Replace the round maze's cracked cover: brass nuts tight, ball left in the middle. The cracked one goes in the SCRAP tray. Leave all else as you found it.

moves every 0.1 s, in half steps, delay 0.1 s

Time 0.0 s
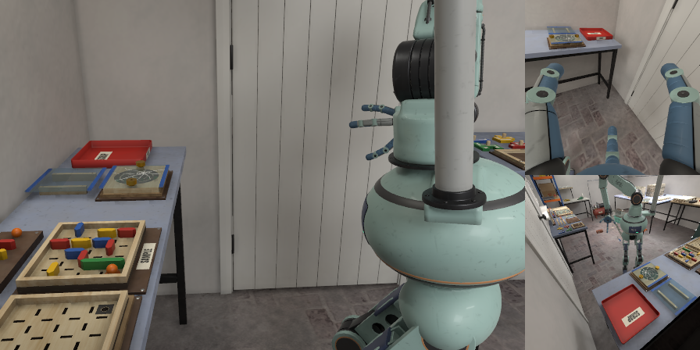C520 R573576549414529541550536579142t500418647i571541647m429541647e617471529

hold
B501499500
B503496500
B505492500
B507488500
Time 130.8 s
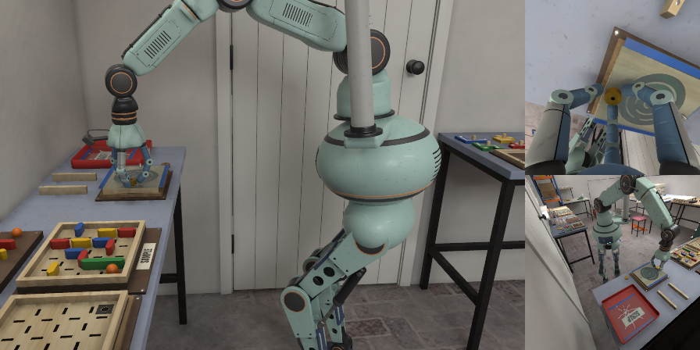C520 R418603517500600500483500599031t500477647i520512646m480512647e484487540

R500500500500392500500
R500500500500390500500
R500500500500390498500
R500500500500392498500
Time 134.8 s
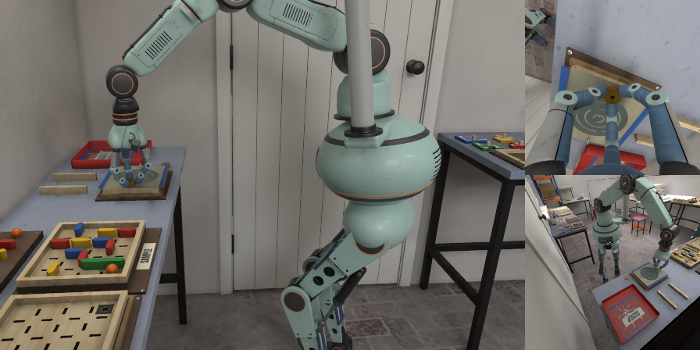C520 R419604517500600500402500518020t500482646i516510646m484507646e484488540

R497498495500566502500
R497498495498564502500m519492490
R497498495498564502500
R495498495500566500500
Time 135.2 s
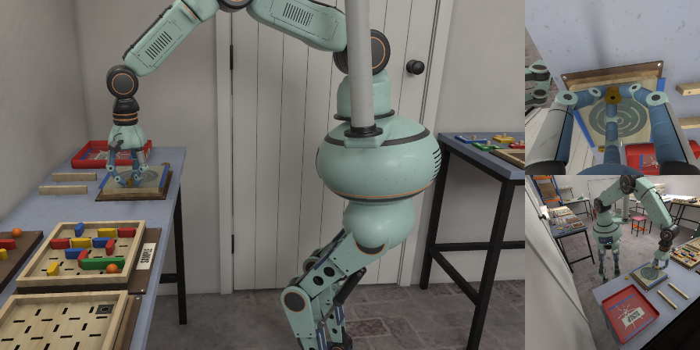C520 R419604517500600500423500563020t500483646i516510646m484508646e484487540

R495498495500564500500
R495498495500564502500
R495498497500564502500
R495498497500564502500i482493491m517488490
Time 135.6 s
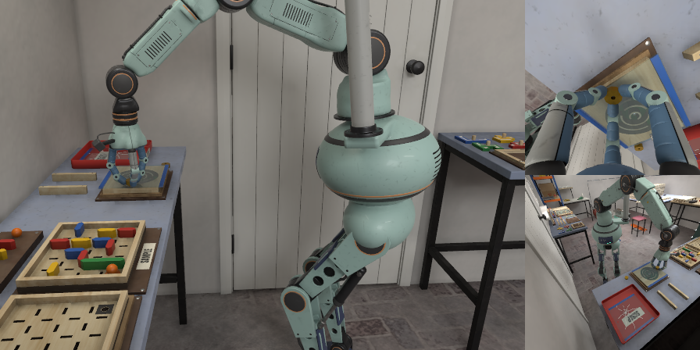C520 R419604517500600500461500592020t500483646i517508646m486510646e483488540

R495498497500566502500
R496498499500556502500i481495491m515485490
R498498500500538500500
R498498500500526500500i481499492m514481489
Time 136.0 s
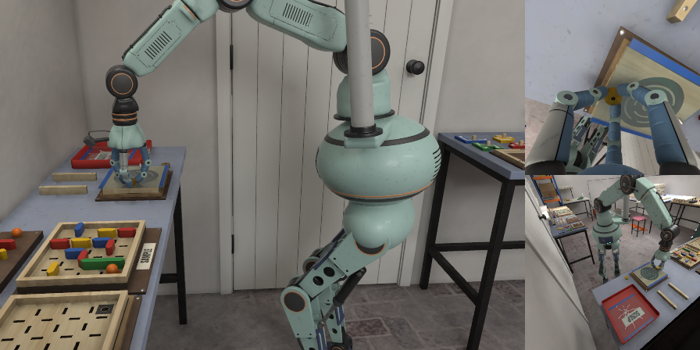C520 R419604517500600500504500600020t500483646i517505646m487514647e483488540

R498500498500524500500i481501492m513480489
R498500498500522502500i480502492m512478489
R500498498500522502500
R500500500500500500500i480504492m512476489
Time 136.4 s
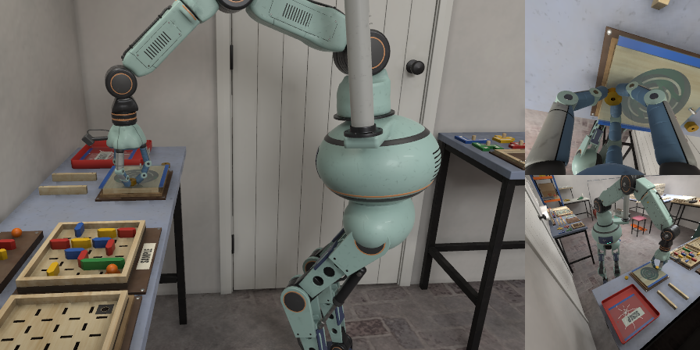C520 R418604517500600500521500598019t500484645i517505646m487514647e483488540

hold
Ri479505492m512476488
hold
hold
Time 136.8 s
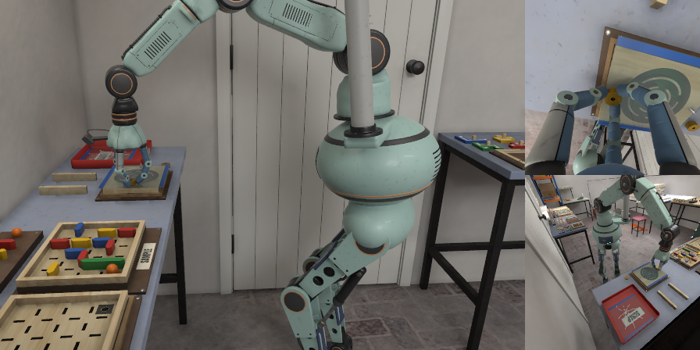C520 R418604517500600500518500598019t500484645i516506646m485513647e483488540

Rt500510495i483500492m515481488
Rt500505498i493500497m507492496
Rt500499500i501500500m500501500
Rt500497500i502502500m498501500
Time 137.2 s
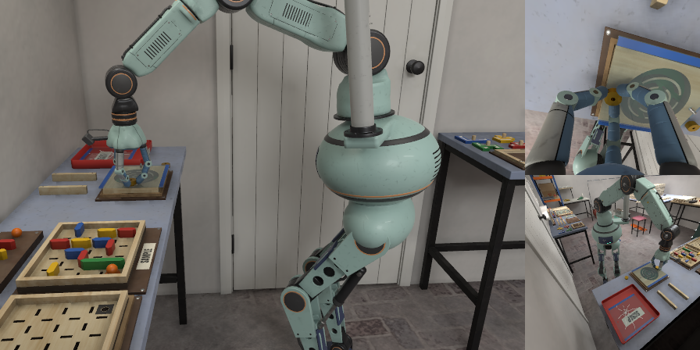C520 R418604517500600500518500598021t500483645i517506646m484514647e483488540

Rt500495500i503503500m496501500
Rt500492500i505506500m493501499
Rt500493501i505506500m493500499
Rm496500500
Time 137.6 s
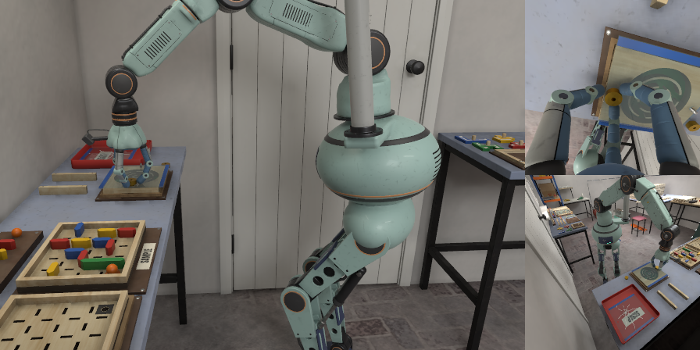C520 R418604517500600500519500598034t500476646i522511646m478514647e483488540

Ri501502501m499499500
Rm500499500
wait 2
R502484502
R502466509500494500500t500499500
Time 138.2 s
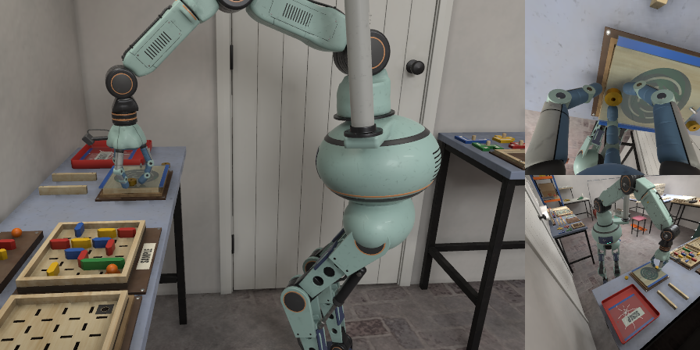C520 R418604517500600500519500598037t500474646i523513647m477513647e483488540

R505460524500464500500
R507468541500428500500
R508480553500404498500
R511492562500392498500
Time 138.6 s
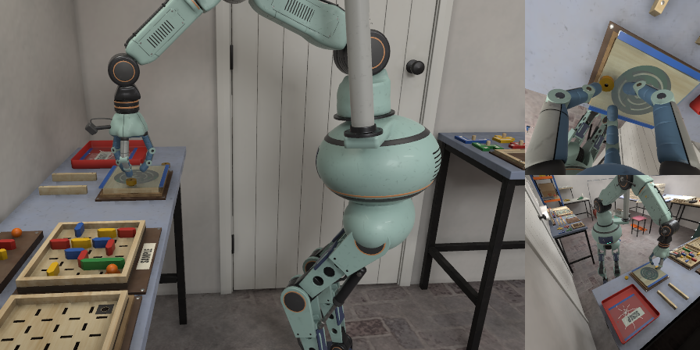C520 R419596523499600500482500598037t500473646i523513647m477513647e486480545

R512498564500386498500
R512498566500386500500
R512500566500388500500
R512500566500386498500
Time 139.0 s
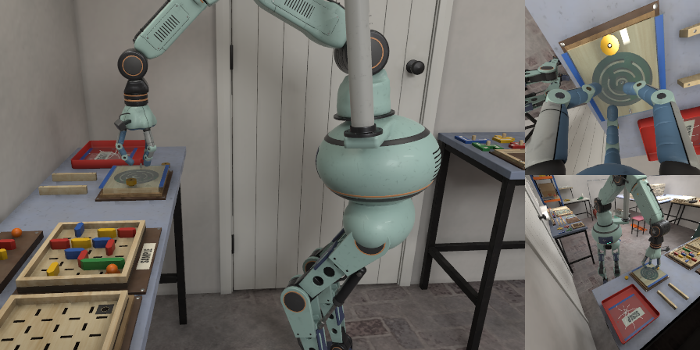C520 R422595536500600500420500560037t500473646i523513647m477513647e487477550

R512500566500386498500
R512500566500386498500
R512500566500386500500
R514500567500386500500
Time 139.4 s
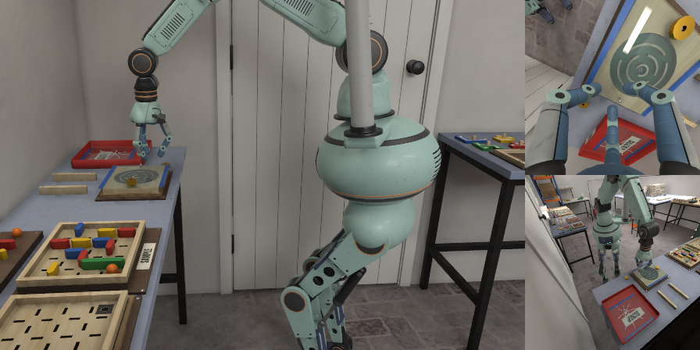C520 R424595552500600500406500467037t500473646i523513647m477513647e489474560

R514500567500386498500
R512500564500386498500
R509504558500390500500
R508510553500396500500
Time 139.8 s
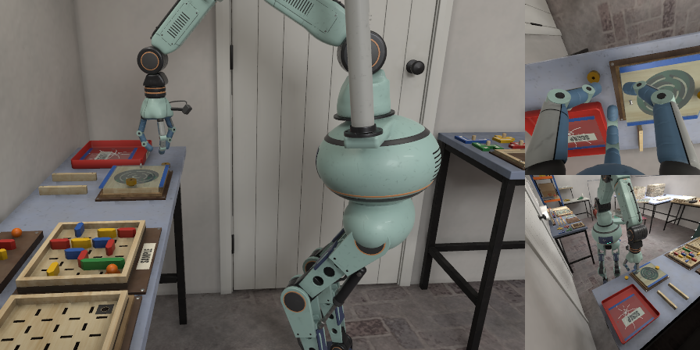C520 R427596567500600499463500407037t500473646i523513647m477513647e490473567

R506522536502434500500
R504530519502476500500
R503522507
hold
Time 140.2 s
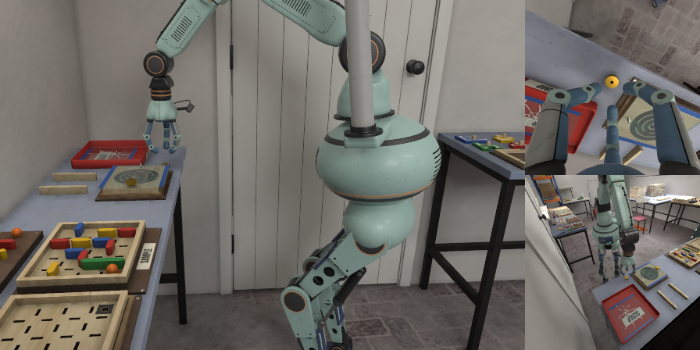C520 R428600574500600500502500400037t500473646i523513647m477513647e489475570

hold
hold
hold
R498510500
R498520498
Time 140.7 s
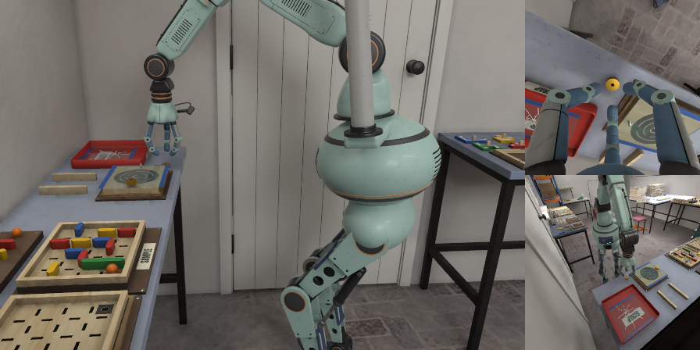C520 R428601574500600500502500400037t500473646i523513647m477513647e489475570

R498532498
R498542498t500504500i495497500m504497500
R500538498
R500526498t500504500i495497499m504498500
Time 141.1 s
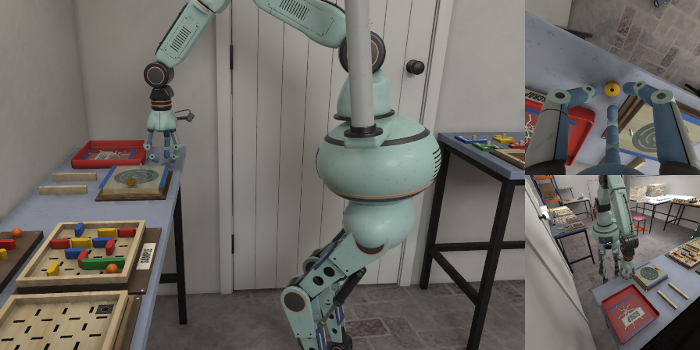C520 R428608573500600500502500400036t500474646i522512647m477513647e486480570

R500514500t500504500i494497499m505498500
R500508500t500504500m505498500
Rt500505500i499500500m505497500
Rt500501500i499500500m501499500
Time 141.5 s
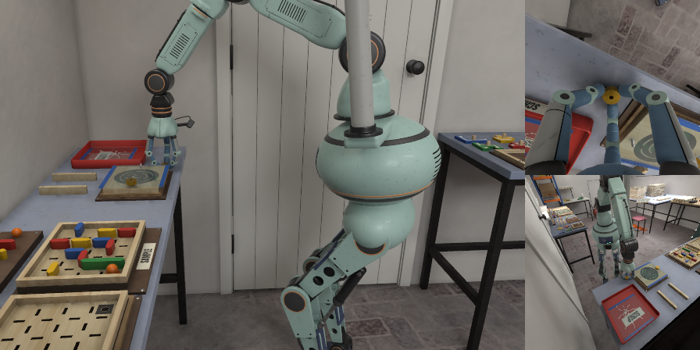C520 R428611573500600500502500400024t500479647i516509647m483510647e485483570

Rt500503498i495497497m505497497
Rt500506497i490494495m509494495
Ri492495496m508495495
Rm507495496
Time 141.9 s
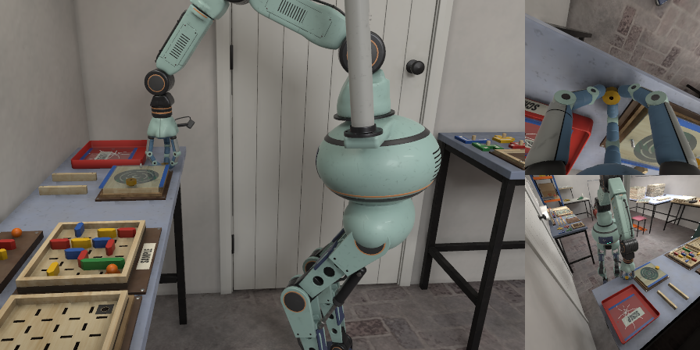C520 R428612573500600500502500400022t500480646i516509646m484510647e485483570

R500496500
R500486500
R500470500i492496497m508495497
R497442495m508495496
